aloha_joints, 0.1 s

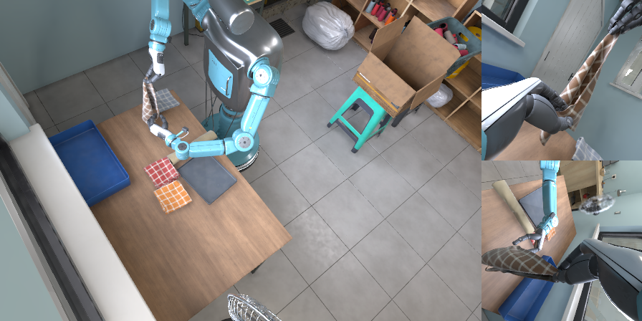R joints 159 15 -131 106 -63 30 160, 518 -26 369, 56 -24 -79, 14 97 -19, 0, tips 15 42 125, 16 55 126, 4 48 124. L joints 47 26 -45 74 132 -53 -18, 514 17 152, -46 -87 -20, -84 49 -22, 11, tips 16 -32 124, 21 -57 126, 4 -59 125. Torso joints 256. Base. Camera 932 908 1505, -39 -31 -87, -78 61 13
[0.822, 0.460, -0.787, 1.285, 2.300, -0.921, -0.312, 0.12, 0.016, -0.032, 0.124, 0.021, -0.057, 0.126, 0.004, -0.059, 0.125, 2.774, 0.256, -2.280, 1.849, -1.095, 0.531, 2.784, 0.00, 0.015, 0.042, 0.125, 0.016, 0.055, 0.126, 0.004, 0.048, 0.124, 0.256, 0.000, 0.000, 0.000]

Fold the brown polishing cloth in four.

[0.822, 0.460, -0.786, 1.285, 2.300, -0.921, -0.312, 0.03, 0.016, -0.036, 0.124, 0.021, -0.051, 0.126, 0.004, -0.054, 0.125, 2.775, 0.256, -2.280, 1.848, -1.095, 0.532, 2.784, 0.00, 0.017, 0.065, 0.115, 0.019, 0.036, 0.119, 0.005, 0.043, 0.121, 0.256, 0.000, 0.000, 0.000]
